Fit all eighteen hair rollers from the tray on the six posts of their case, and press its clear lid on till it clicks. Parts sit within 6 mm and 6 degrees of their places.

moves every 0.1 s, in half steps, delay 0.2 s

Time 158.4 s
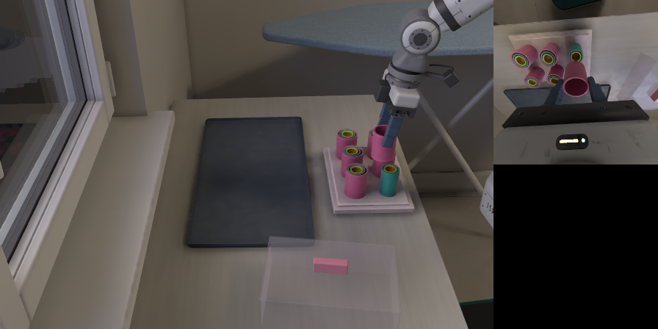C535 R568666505482598500501500400046e655557491

R503508500
R500504500
R500502500
hold
hold
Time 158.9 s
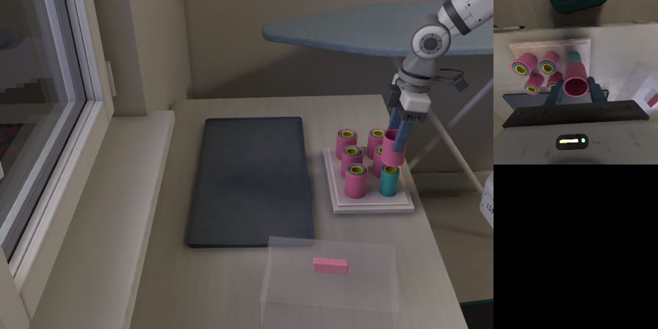C535 R572668504483599499502500400046e657557491

hold
R499510502
R499522502
R499528502
R500530500
R500540500
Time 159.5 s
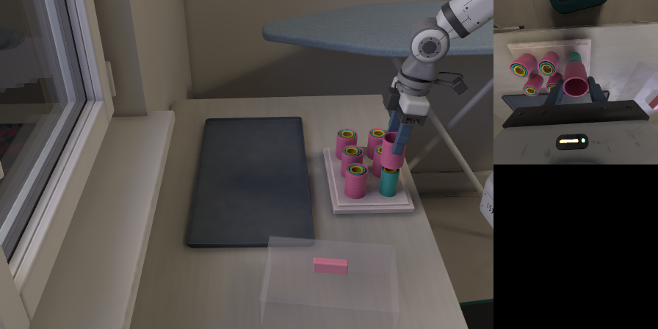C535 R572671504483599499502500400046e654557491

R500552500
R500558500
R500556500
R500542500
R500526500502500501510
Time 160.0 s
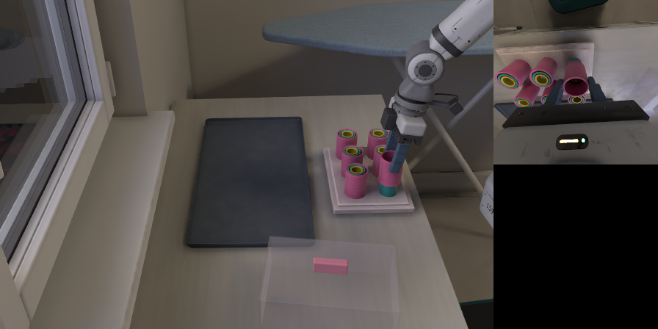C535 R572683504483599499502500400046e644557493

hold
R502502501500500500500
R500500500
hold
hold
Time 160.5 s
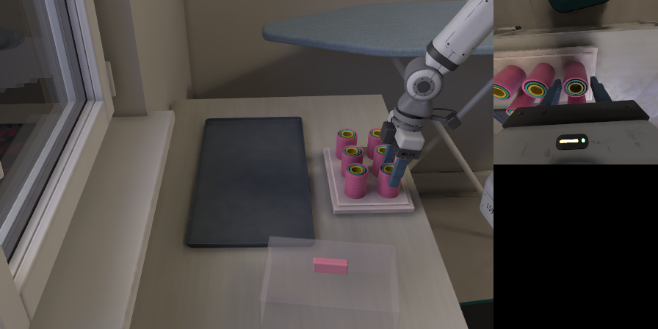C535 R572690504483598500502500400056e638558494

hold
R500474500
R498446499
R493428487
R483428469500500500479
R469450443500504497500
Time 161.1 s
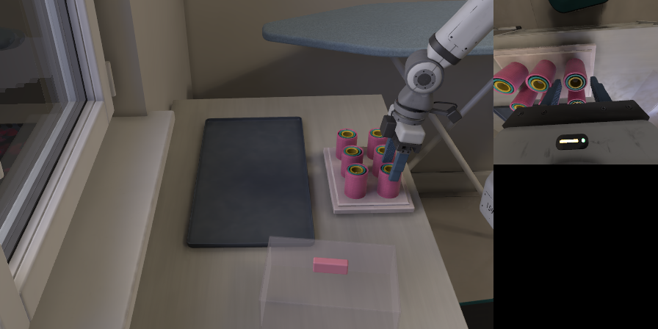C535 R572682504482598500502500400056e647557493

R455474422498506496500
R446492413498506496500
R449498409500506497500
R449500409500506497500
R447502408498506496500
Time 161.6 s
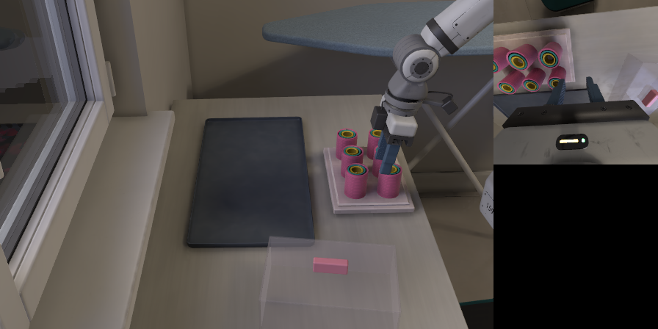C535 R562673488485599500498500400036e645557491

R447502408498506496500
R447502408497506498500
R449502409497506498500
R448502411498506496500
R448502411500506497500
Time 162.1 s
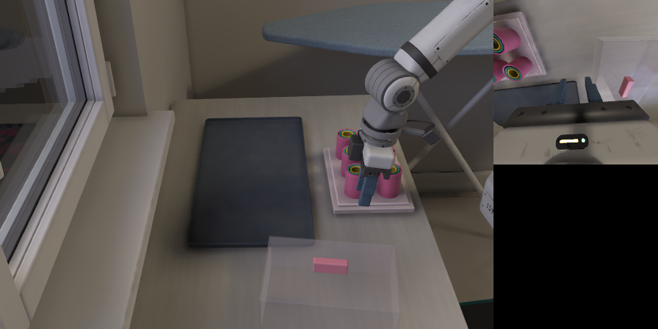C535 R547673461488599501491500400035e625562481

R451502414500506497500
R458504424498504499500
R465506437498502499500
R478510460
R488512480
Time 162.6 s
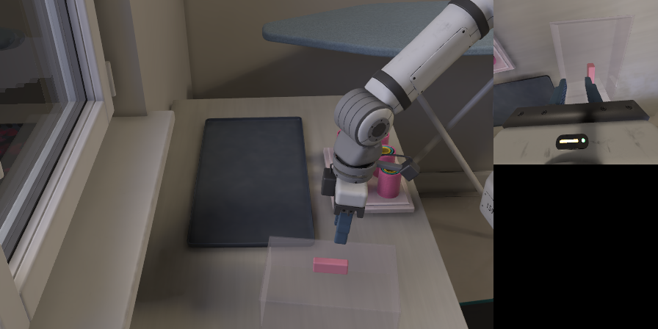C535 R535673440491600502487501401035e613568472

R495510494
R498506499
R500504500
R502504501
R502502501
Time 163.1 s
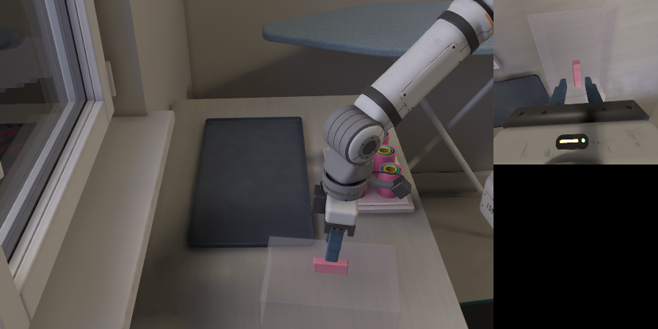C535 R531676434492600502486500401035e609571468

hold
hold
R498510499500502500500
R498522496
R500538497500502500500
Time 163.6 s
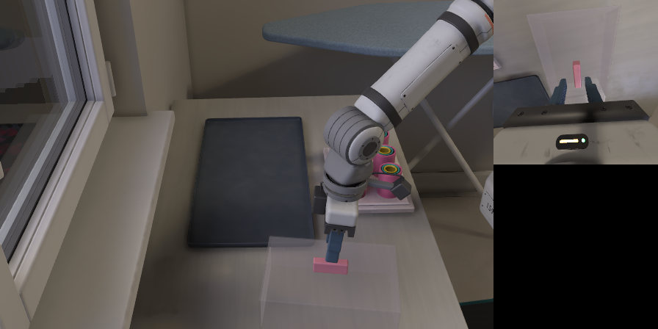C535 R532676434491600501486500401035e609571468

R500544497
R498536499
R500522500
R502510501
hold
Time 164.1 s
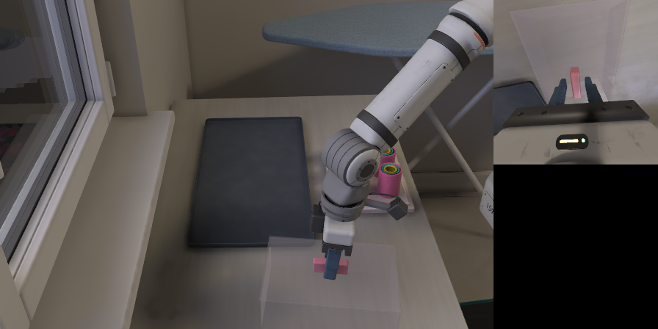C535 R531686433492600502485500401035e605574466

hold
R500500500500500500475
hold
hold
hold
hold
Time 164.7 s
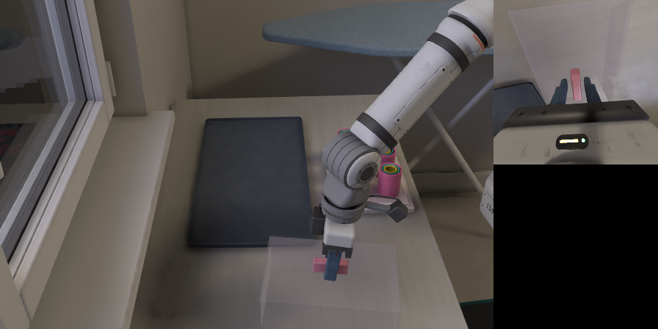C535 R531687434491600502485500401028e604575466

hold
hold
R500500500500500500494
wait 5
R500486500
R500470500
R500444500
R503420502
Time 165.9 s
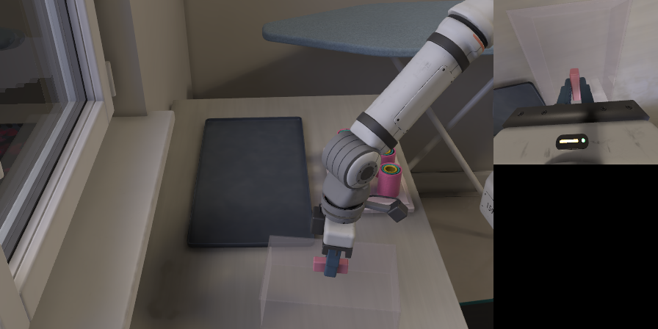C535 R531685433492600502485500401015e606574467

R506406515
R511406531500502500500
R518428549500516500500
R522456563500530500500
R524480570500534500500
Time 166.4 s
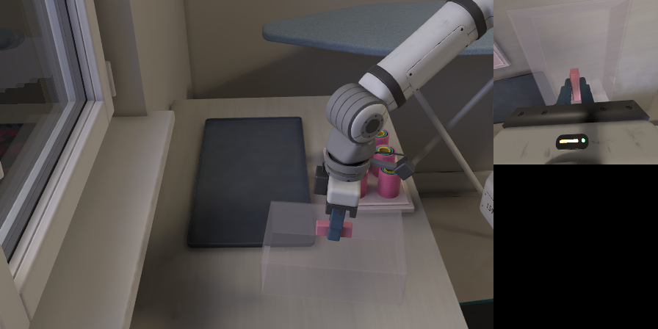C535 R533663438491600501483500401015e616566474

R526490574500536500500
R528496575500538500500
R528498575500536500500
R526500574501536498500
R526498574501536498500
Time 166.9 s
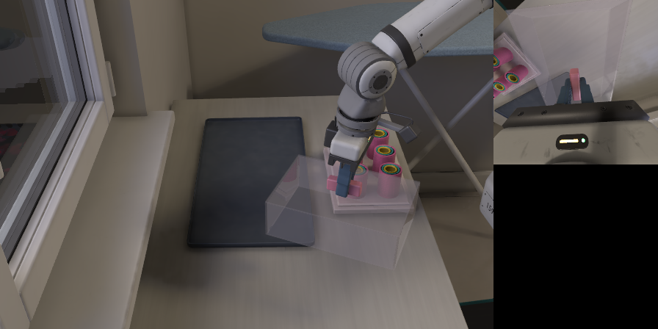C535 R539659456492600504454500411015e624562481

R526498574500536500500
R527498576500536500500
R528500575500536500500
R526498574500536500500
R526498574503536500500
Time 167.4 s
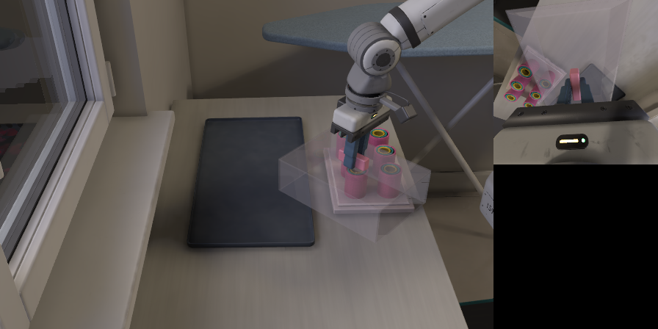C535 R546659476494600506426500432015e632560487

R526498574503536500500
R526500574500536500500
R528498575500536500500
R528498575501536498500
R528498572501536498500
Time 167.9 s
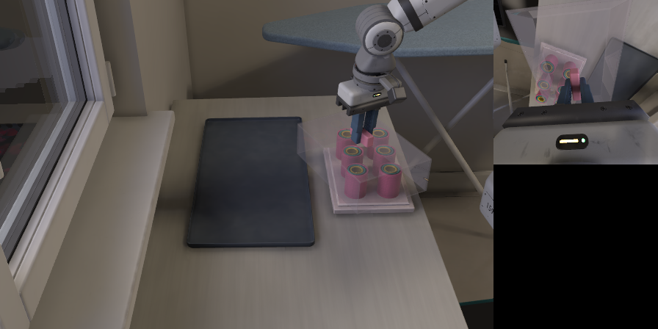C535 R554659496496600508408500461015e638558491

R527500569500534500500
R524500564500532500500
R518502555500524500500
R516504545503516500500
R512506530503508500500
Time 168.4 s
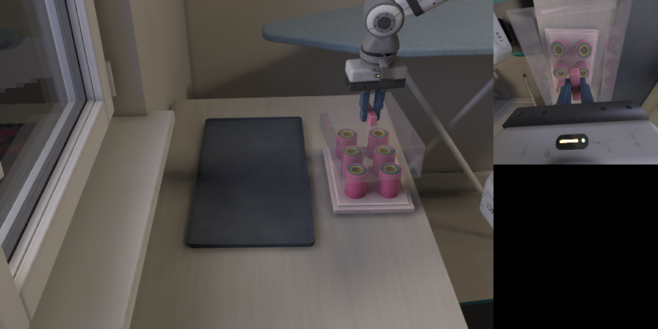C535 R561659517500600508400500496015e642558495

R506506515
R502506507
R500506503
R500504500
R500502500
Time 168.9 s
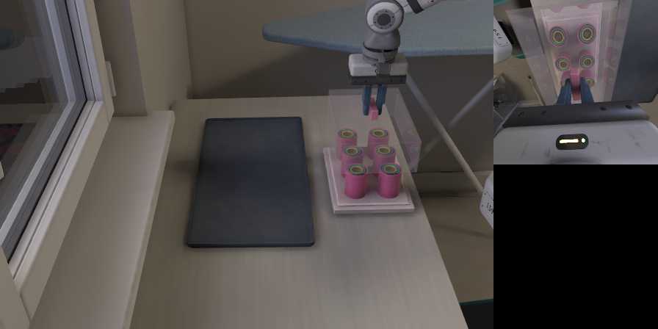C535 R563661523500600509400500501015e641558495

hold
hold
hold
R500512497
R501528496
R501548496
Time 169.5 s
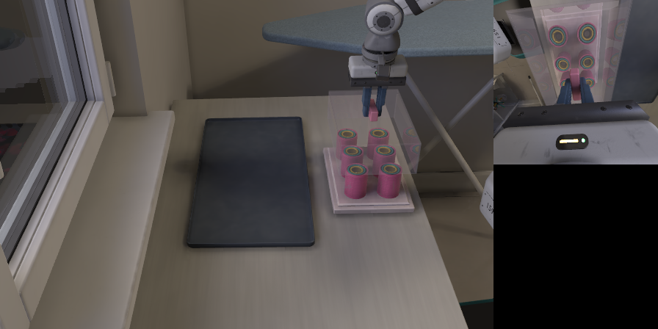C535 R563662523500600509400500501015e641558495

R502562497
R501560498
R500550500
R498536499
R500528500
